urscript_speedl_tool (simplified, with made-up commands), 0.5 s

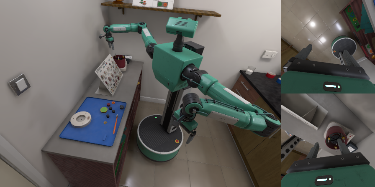R -294 587 1527, 17 98 2, -59 9 80, 65. L 244 586 415, 0 100 0, -53 0 85, 110. Base. Camera 900, 4 63 77, 100 -7 0

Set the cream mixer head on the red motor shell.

right: speedl(in_tool([0.159, -0.208, -0.025, -0.04, 0.04, -0.72]), a=5)
right: rq_move(104)
left: speedl(in_tool([0.000, -0.001, 0.000, 0.00, 0.00, 0.00]), a=5)
left: rq_move(0)
set_base([0.000, 0.000, 0.000])
